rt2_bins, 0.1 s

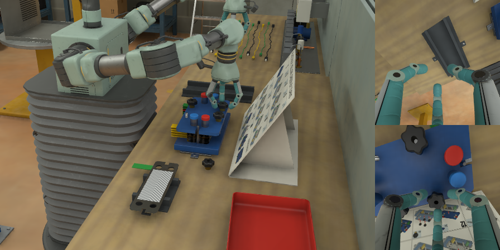R 512 -93 104, -3 4 -100, 72 70 1, 44, tips 0 -30 146, 26 15 147, -25 16 147. L 492 266 237, 0 0 -100, 0 -100 0, 44, tips 0 30 147, 26 -15 146, -26 -15 146. Base. Camera 684 -1395 692, -19 87 -46, 97 22 1

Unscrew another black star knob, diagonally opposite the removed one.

0 128 128 128 128 128 128 195 128 128 128 128 128 128 128 128 128 128 128 128 128 128 128 176 128 128 128 128 128 128 128 128 128 128 128 128
